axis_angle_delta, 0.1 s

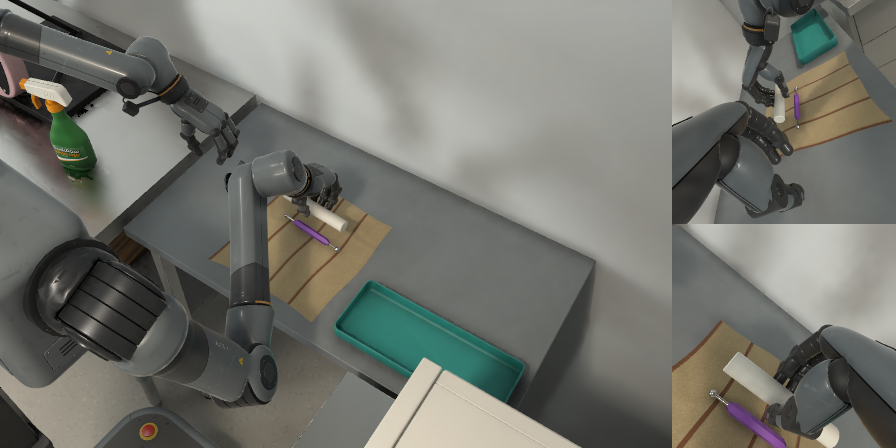R 578 -114 72, 0 -1 -100, 100 3 0, 20, tips 17 26 124, 25 63 125, 6 63 125, -14 62 121. L 516 99 140, 0 -1 -100, -33 94 -1, 33, tips 17 -22 124, 26 -72 125, 6 -72 125, -15 -72 121. Base. Camera -105 -698 1131, 50 38 -78, 60 -80 0

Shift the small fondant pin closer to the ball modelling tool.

right position: -0.3 0.0 -0.3; rotation: -0.46 0.68 0.57 0.4; gripper: 0.6; thumb: 0.1 1.3 -0.3; index: -0.1 -0.7 -0.2; middle: 0.0 -0.5 -0.2; ring: 0.0 -0.1 0.0
left position: 0.1 0.0 0.0; gripper: 3.3; thumb: 0.0 0.0 0.0; index: 0.0 0.0 0.0; ring: 0.0 0.0 0.0
base: 0.0 0.0 0.0
